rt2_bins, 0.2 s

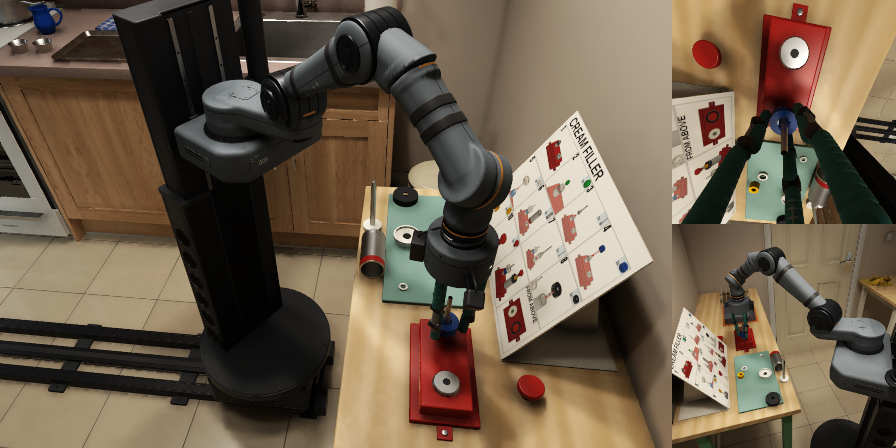R 648 -69 940, 0 0 -100, -7 -100 0, 42. Base. Camera 863 -567 1615, -51 55 -66, 75 66 -2

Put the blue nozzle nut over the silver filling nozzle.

0 128 128 128 128 128 128 156 128 128 128
